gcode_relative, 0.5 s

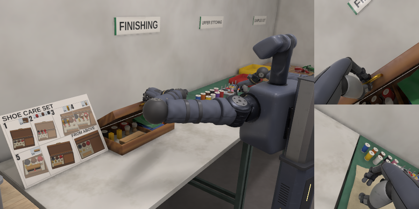R 548 -378 133, 8 9 -99, 99 9 8, 25, tips 15 27 124, 24 67 125, 6 67 125, -10 40 66, -22 39 59. L 544 343 210, 60 19 -77, -74 -24 -63, 0, tips 15 -41 124, 23 -51 126, 6 -50 123, -10 -43 56, -22 -42 51. Base. Camera -630 1065 680, 79 -52 -33, -55 -84 3

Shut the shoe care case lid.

T2 G91 G1 X-14.9 Y-4.6 Z-23.8 A1.0 B-1.8 C-0.3 S0.0
